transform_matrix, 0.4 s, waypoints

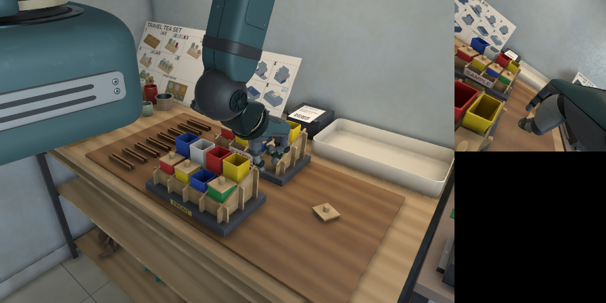R 446 24 149, 15 8 -99, 99 -9 14, 9, tips 15 29 125, 15 64 126, 6 43 73. Base. Camera 19 -326 498, 57 64 -51, 75 -67 0
matrix: 0.077 0.986 0.150 0.446 0.993 -0.090 0.079 0.024 0.091 0.143 -0.986 0.149; gripper: 0.009; thumb: 0.015 0.029 0.125; index: 0.015 0.064 0.126; middle: 0.006 0.043 0.073
base: 0.000 0.000 0.000

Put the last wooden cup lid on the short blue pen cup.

matrix: -0.278 0.944 0.178 0.522 0.893 0.322 -0.315 -0.042 -0.355 0.071 -0.932 0.110; thumb: 0.015 0.030 0.125; middle: 0.006 0.043 0.074
